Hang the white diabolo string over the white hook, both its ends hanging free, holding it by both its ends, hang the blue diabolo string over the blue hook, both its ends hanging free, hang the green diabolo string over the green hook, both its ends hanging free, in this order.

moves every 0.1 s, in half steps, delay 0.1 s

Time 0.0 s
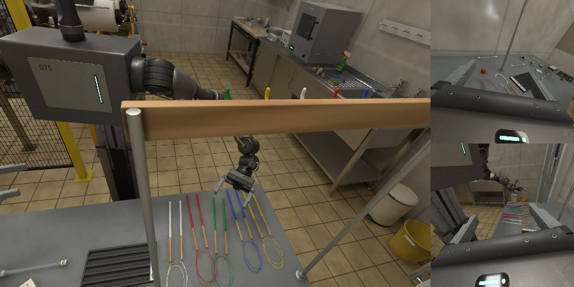C539 R378634354589507546546485413110e268617369 L535671374455507411411493544110e526628479

hold
B499500498
B497500492
B493500483
B489500473
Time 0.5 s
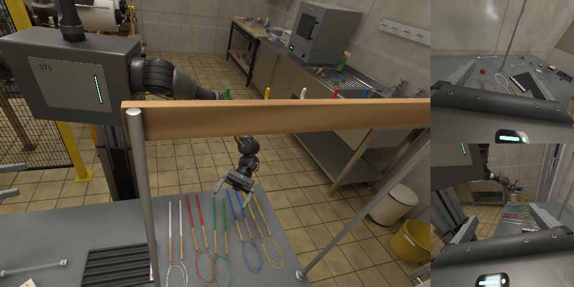C539 R377634355589507545545485412110e267617370 L534671373454507412411493546110e526628479

L497498500 B485500465
R498498503 B481501456
B478501449
B475501441
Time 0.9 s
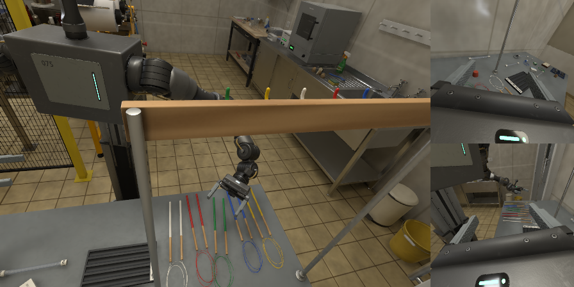C539 R368634364593507535536485408110e261617388 L525671365445507417417493555110e529628472

R499500502 L500500500 B473502436
R499500502 B470502428
B468502424
L499500502 B466502421
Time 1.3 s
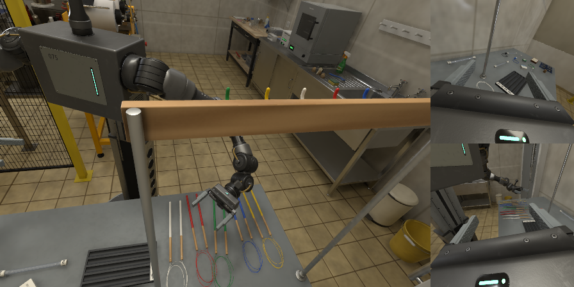C539 R353634382598507517518485403110e253617425 L509671354430507429428493569110e532628458

B465503417
B464503415
B463503412
B463503414
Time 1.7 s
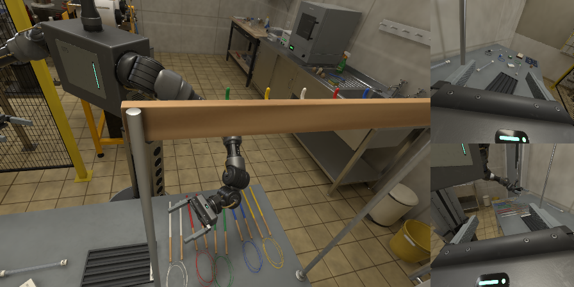C539 R341634409600507493494485401110e254617473 L485671344415507447447493584110e533628441

B462503412
B462503413
R502500501 B464503415
B465503418
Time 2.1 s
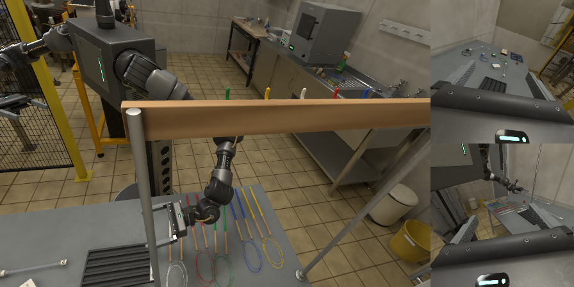C539 R336633439595507469470485406110e267617522 L459671341405507470469493595110e529628423

B467503423
B469503428
B472502434
L501500498 B474502440
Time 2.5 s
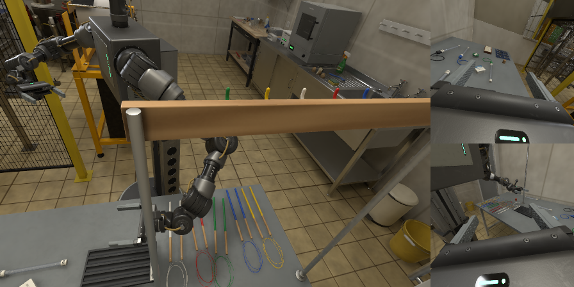C539 R337634466586507449450485415110e289617564 L436671343401507492491493599110e522628407

B477502447
R500500497 B480502452
B483501461
L500500500 B487501471
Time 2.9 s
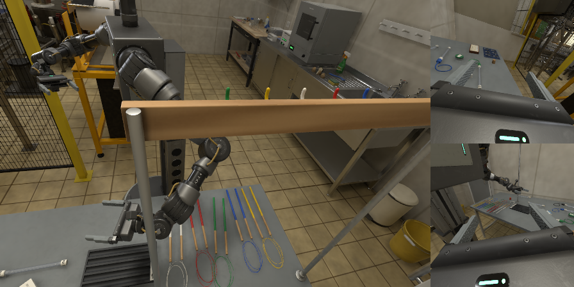C539 R341633484577507436438485423110e310617589 L421671348400507506506493600110e515628397

R500500497 L501500498 B490501478
B495501486
R500500497 L501500498 B497501494
B492501504
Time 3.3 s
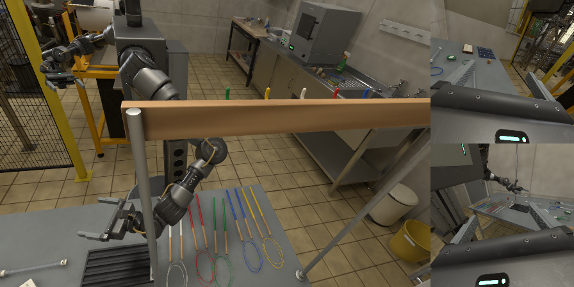C539 R344633490573507433434485427110e320617599 L417671350401507512511493599110e512628394

B481501512
B468500523
L512498504 B456499535
R513496502 B446498543
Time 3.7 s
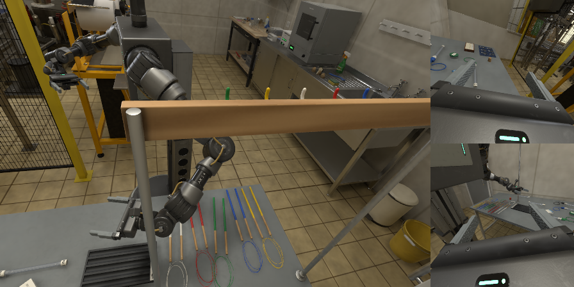C539 R352634490576506435436485424110e324617599 L429671352401508509508493599110e521628397

B439498546
L502498501 B434497550
B432496552
L500498503 B430496552
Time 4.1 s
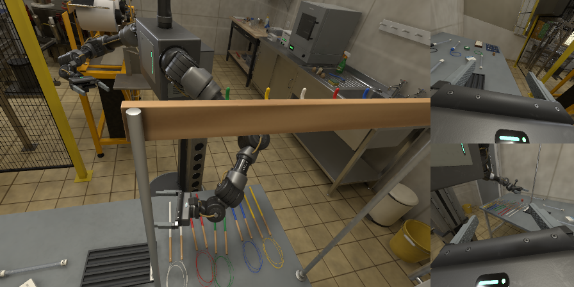C539 R378634489583507445446485417110e336617594 L472671363400507496496493600110e554628417

B432496547
B439497543
R496500499 B445497539
L492500497 B455498531
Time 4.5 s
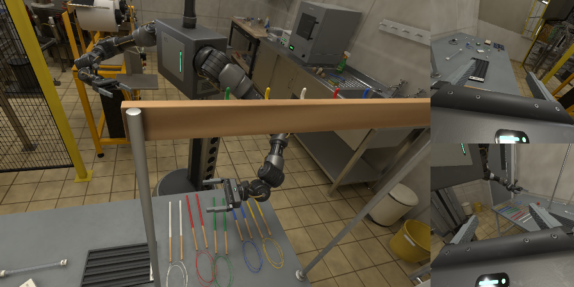C539 R406633493590507456457485411110e349617591 L515671380402507483483493598110e590628445

B467498522
B479499513
R494502498 L492502497 B491499505
B499499504
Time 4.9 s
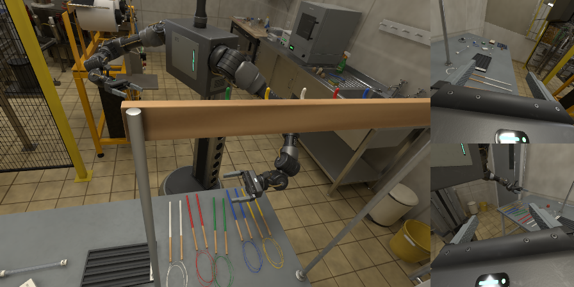C539 R418633496592507462463485408110e357617589 L534671389403507477477493597110e608628462

B503499512
B505499523
L504500501 B507499534
B508499543
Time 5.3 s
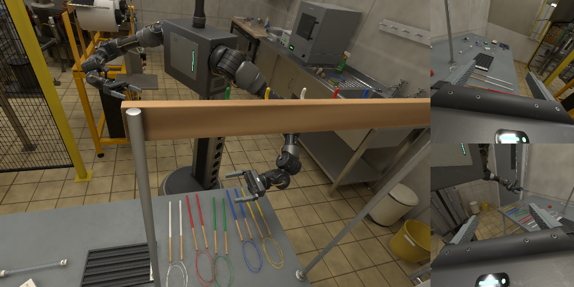C539 R418634490594507467468485407110e353617581 L540671390404507472471493596110e611628468

R502500497 B510499552
L501500498 B511500559
B513500567
B514500573
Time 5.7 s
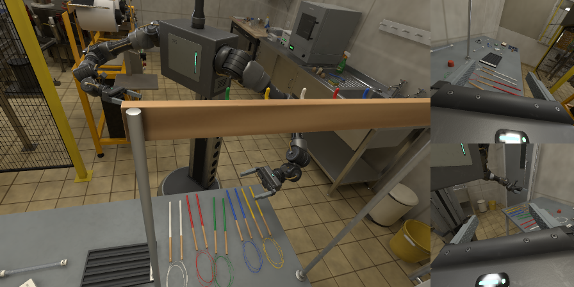C539 R423634477598507480481485403110e348617562 L558671394409507459459493591110e616628478

L502500501 B515500578
B516500584
B516500588
B517501590
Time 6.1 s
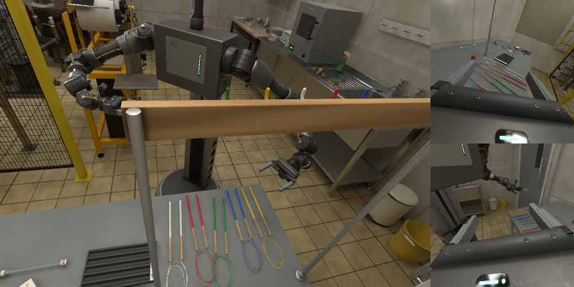C539 R436634455600507504505485401110e342617515 L587671408422507438438493578110e623628506

L502500501 B517501592
B517501592
R503500500 B517501591
B517501588
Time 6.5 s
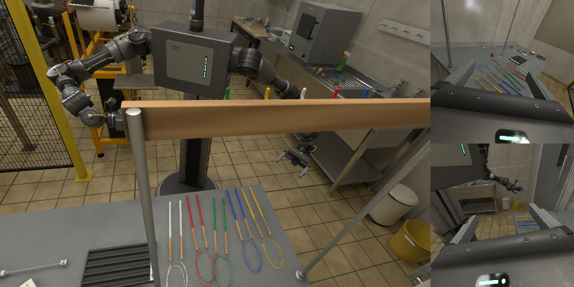C539 R452634440596507525526485405110e346617483 L609671426437507423423493563110e624628527

B516501585
L498500499 B515501580
B514501574
B513500567
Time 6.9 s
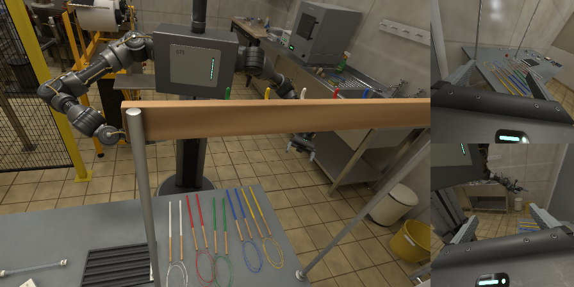C539 R472634427588507547547485413110e359617445 L628671449456507411410493544110e619628551

B511500560
R497500500 B510500551
L498500499 B508500542
B507500532
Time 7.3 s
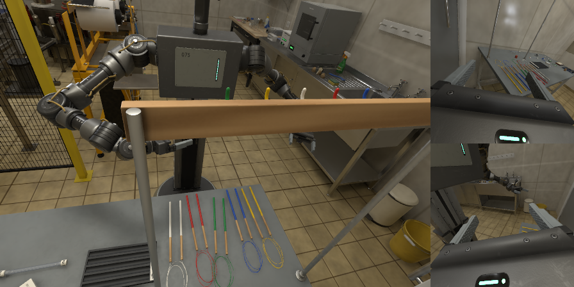C539 R487634421580507560560485422110e374617419 L638671468470507405405493529110e613628568

B505500523
R497498500 L498498499 B503500512
L500498497
hold
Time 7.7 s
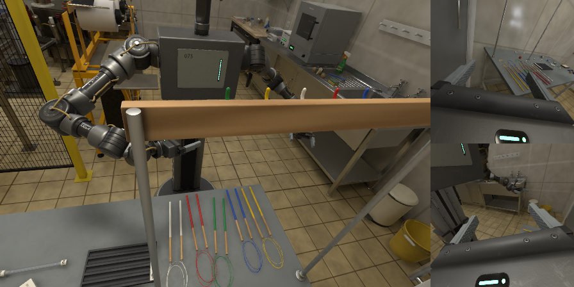C539 R493634419576507565565485425110e381617409 L640671474476507403403493523110e609628575

hold
hold
hold
hold
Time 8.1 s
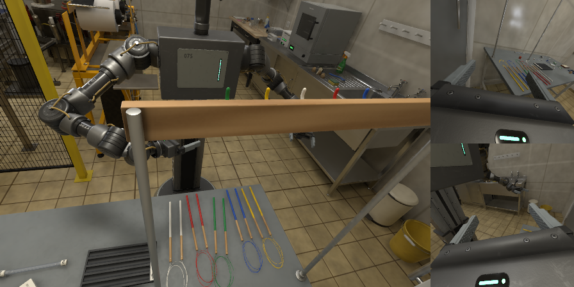C539 R492633420576507564564485425110e381617409 L640671474476507403403493524110e609628574

hold
R499500502
hold
hold
hold
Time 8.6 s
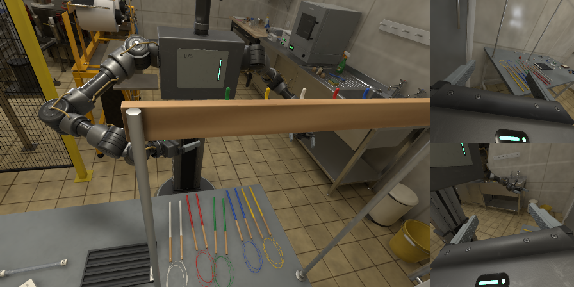C539 R492633420576507564564485425110e381617410 L640671474476507403403493524110e609628574

R500502500 L500502500
R500510500e500510500 L500510500e500510500
R500522500e500524500 L500522500e500524500
R500536500e500538500 L500536500e499538502
R500546500e500546500 L500546500e500546500
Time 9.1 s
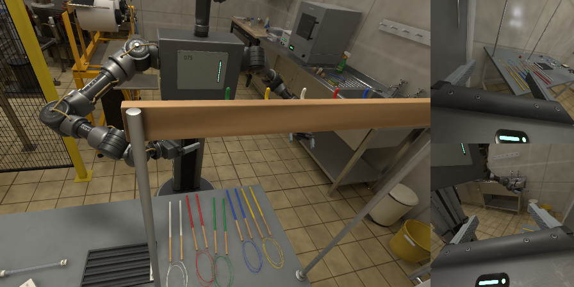C539 R492636420576507564564485425110e381619410 L640674474476507403403493524110e609630574

R500558500e502552501 L500558500e502552497
R500560500e502552501 L500560500e502552497
R500554500e502550501 L500554500e501550498
R500548500e500548500 L500548500e500548500
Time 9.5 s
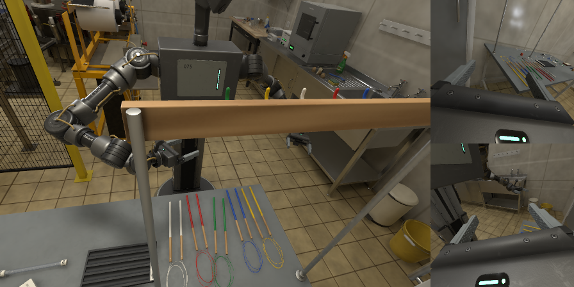C539 R492647420576507564564485425110e381628410 L640684474476507403403493524110e609639574

R500548500e500548500 L500548500e500548500
R500548500e500548500 L500548500e500548500
R500548500e500548500 L500548500e500548500
R500548500e500548500 L500548500e500548500
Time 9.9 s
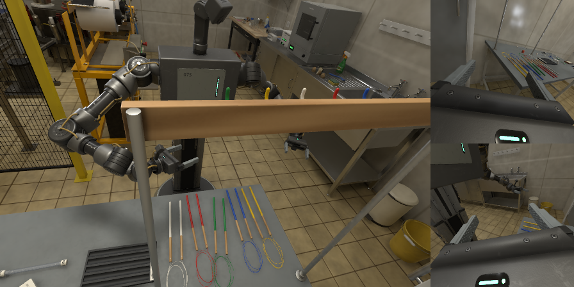C539 R492656420576507564564485425110e381637410 L640694474476507403403493524110e609648573

R500550500e500548500 L499550502e500548500
R500546500e500546500 L499546502e499546502
R500546500e500546500 L500546500e500546500
R499544502e499546502 L500544500e500546500
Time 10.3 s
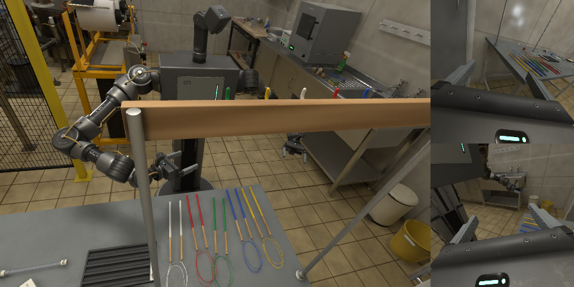C539 R492665420576507564564485425110e381647410 L640703474476507403403493524110e609657573

R499546502e499546502 L500546500e500546500
R500544500e500546500 L500542500e499546502
R500546500e500546500 L500546500e500546500
R498542499e500546500 L500542500e499546502
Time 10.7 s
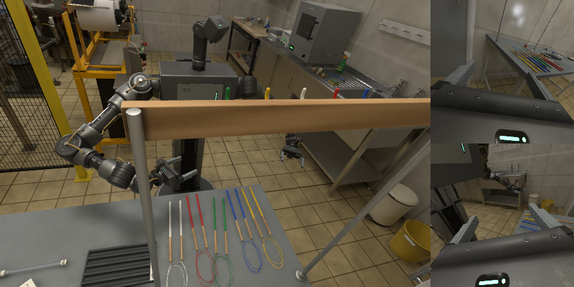C539 R492674420576507564564485425110e381655410 L640711474476507403403493524110e609666573

R500536500e497544500 L500538500e498544503
R500524500e498532499 L500522500e498532506
hold
hold
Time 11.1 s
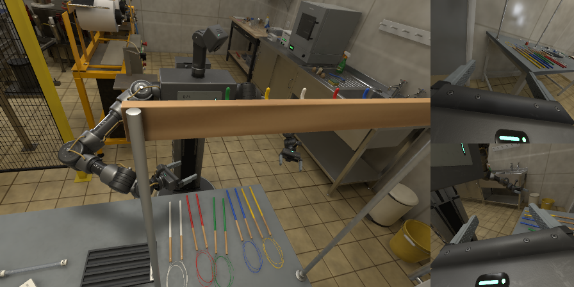C539 R492680420576507564564485425110e381663410 L640717474476507403403493524110e609674574

hold
hold
hold
R500500497500500500495 L498500496500500500495
R497502490502502501500 L490494486503498500500
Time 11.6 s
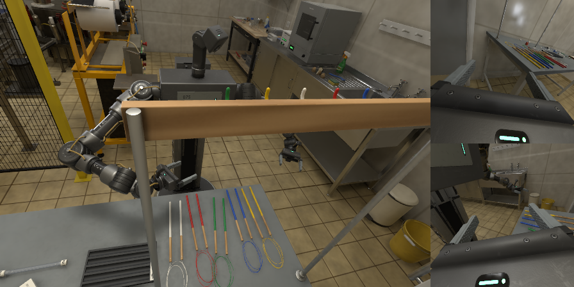C539 R492680420576507564564485425110e381664410 L640717474476507403403493524110e609675574

R494504477500506503481 L480488469507498500481
R490510459501512506500 L466476444513496499500
R485512441501516508485 L452466422517494500486
R484516432503520510500 L442460408520492499500
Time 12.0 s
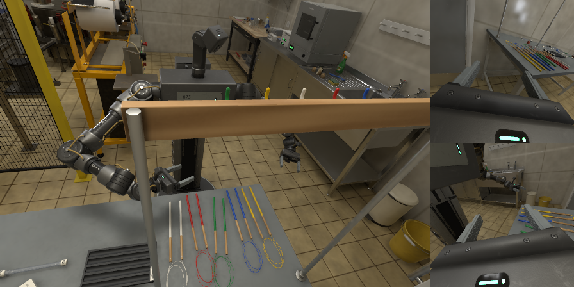C539 R491681414579508560561487422084e380663410 L636715467477512403403492522084e608675575

R483514430503522510487 L439458406520490499487
R482516431503522510500 L436462406520492499500
R480516430503522510488 L434464410520492499488
R481516433503524510500 L431466410520492499500
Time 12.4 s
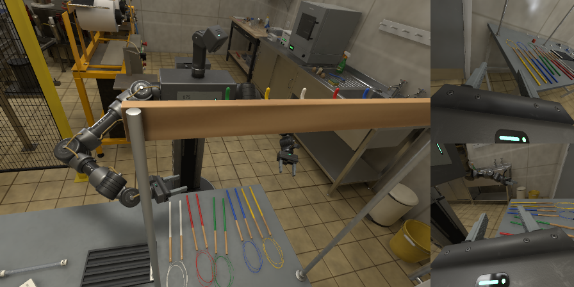C539 R487684401586512549550492414058e377661411 L624707449483525405402490515057e608679572

R481516433503526510490 L428468411517492500491
R479516436503526510500 L427470410517492500500
R477516435505526511492 L424474413516494499492
R478518438505526511500 L423476414516494499500
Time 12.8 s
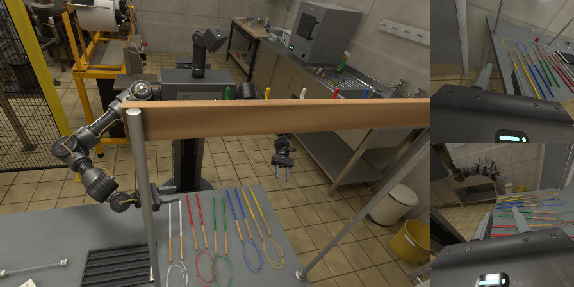C539 R483687389592517535536497407036e375661413 L611701432488536408401488508037e615683560

R478518438503526510496 L422482416516494499495
R475518441503528510500 L418484415514494498500e539532354
R474516443503530510500 L415488419511494498500
R472518446505530511500 L411492421510494500500
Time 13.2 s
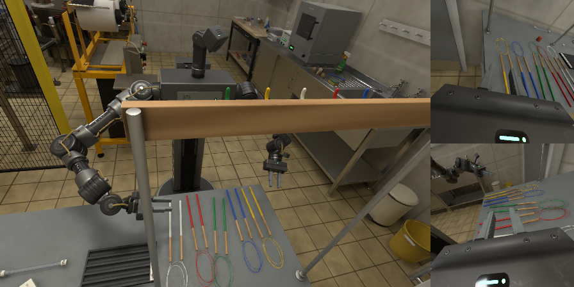C539 R479690377596522519519502402031e372660415 L595698416492545411401489503030e624688537

R471516448504530512500 L410496423508494499500
R472518449504532512500 L407500423508496499500
R473518452504532512500 L405502424507496497500
R470518452503532510500 L405502426507496497500
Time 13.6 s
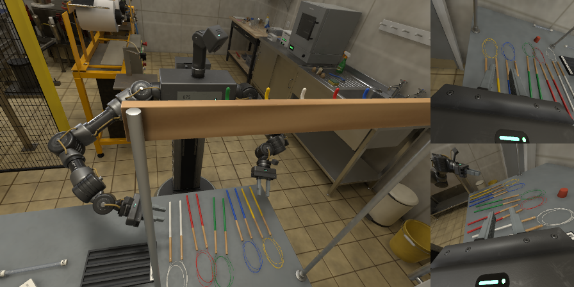C539 R474694367596529501499505400031e369660418 L578697401496549413401490499030e622695506

R467516453503532510500 L401504428507496497500
R468516455503532510500 L402506431507496497500e439482340
R468516458505532511500 L401508433506496499500e405496353
R468518458505534511500 L399510434506496499500e388510385
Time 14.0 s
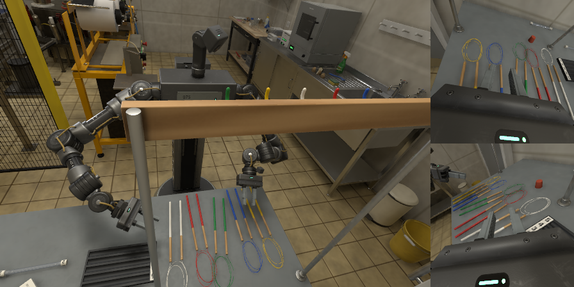C539 R468697358592536482478507403031e366660421 L559698387500553415400492496030e613694476

R467518460503534510500 L397512435506496499500e409498407
R466516462502534511500 L397516438507496497500e441468413
R468514463502534511500 L398516441505496496500e456444406
R466514464503536510500 L396518442505498496500e450434404
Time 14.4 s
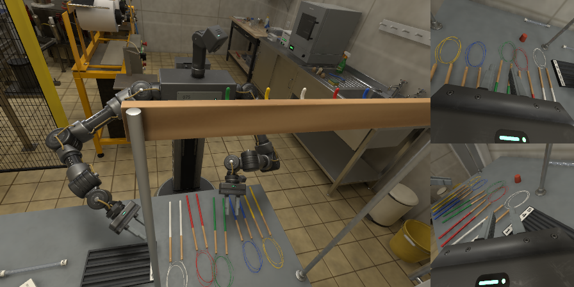C539 R462700351583542464457507410031e363660423 L540700375503555417400494493030e596693456

R464518468503536510500 L395518444504498498500e439434409
R463516469503536510500 L394520445504498498500
R465514470505534511500 L392522449502498497500
R465514473505534511500 L392526452502498497500
